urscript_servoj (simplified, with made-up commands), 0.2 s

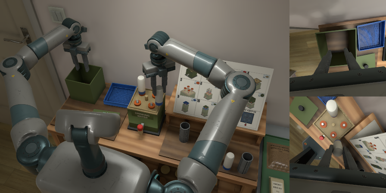R joints 103 16 -83 93 -77 100 -143, 580 -9 285, -1 0 -100, 67 -74 0, 34. L joints 99 51 -94 71 -86 94 -157, 696 468 198, 0 0 -100, 6 -100 0, 46. Torso joints 747. Base. Camera -257 -295 1175, 64 27 -72, 35 -94 -4
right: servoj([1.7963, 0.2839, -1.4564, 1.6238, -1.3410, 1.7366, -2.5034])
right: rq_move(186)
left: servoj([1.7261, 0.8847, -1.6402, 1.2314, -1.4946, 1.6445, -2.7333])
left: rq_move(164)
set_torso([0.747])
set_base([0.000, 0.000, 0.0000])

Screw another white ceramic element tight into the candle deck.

right: servoj([1.8070, 0.1624, -1.4386, 1.5205, -1.3458, 1.7462, -2.6906])
right: rq_move(254)
set_base([0.000, 0.000, -0.0001])
